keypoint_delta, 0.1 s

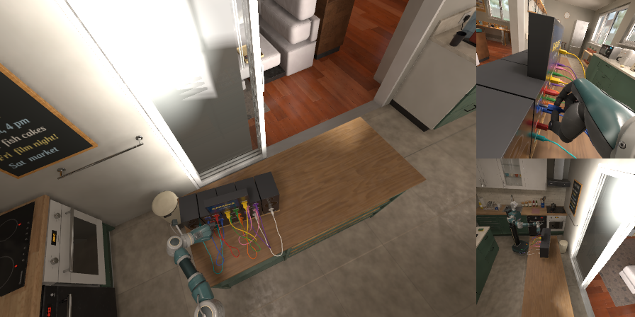R -316 1147 311, 17 84 52, 95 -28 14, 2, tips 16 34 106, 19 56 108, 7 45 63, -10 43 56, -22 42 51. Base. Camera 2213, -12 84 53, 99 14 0

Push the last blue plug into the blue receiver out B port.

R499499502505498500496501499t504519489i504484490m500500501r500500500l501499500
